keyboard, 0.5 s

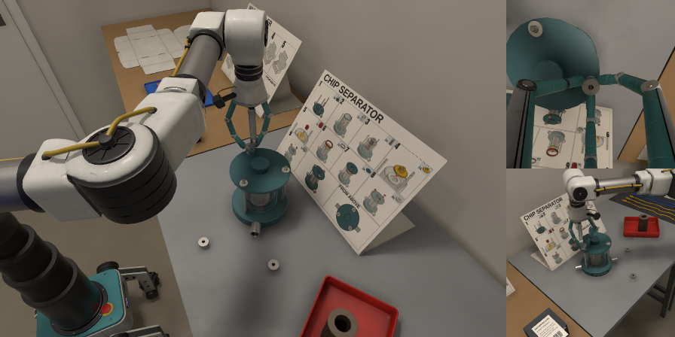R -14 532 595, 0 100 0, -15 0 99, 22, tips 0 -17 199, 16 9 199, -15 9 198. Base. Camera 705, -1 72 70, 100 1 0

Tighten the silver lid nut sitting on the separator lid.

> e64 x15 middle 0 0 -1
